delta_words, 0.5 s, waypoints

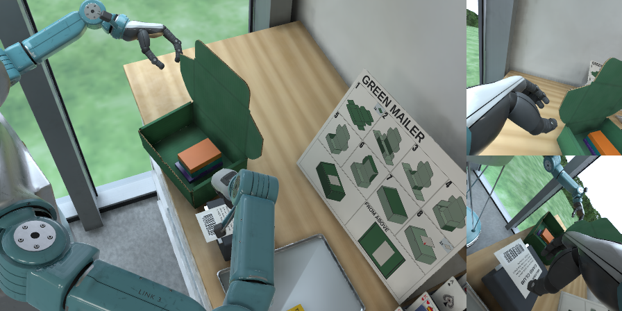R -6 961 619, 15 98 9, -53 0 85, 59, tips 15 10 124, 21 83 125, 4 84 125. L -172 937 1044, 52 50 -69, -80 0 -60, 34, tips 15 -22 124, 21 -71 125, 4 -72 125. Base. Camera 1908, 0 79 62, 100 1 0

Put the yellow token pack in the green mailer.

R right 55 down 6 near 108 cw 3t499500500i500501501m500500500 L right 0 tipaway 0 open 1t500500500m500500500 B500500500
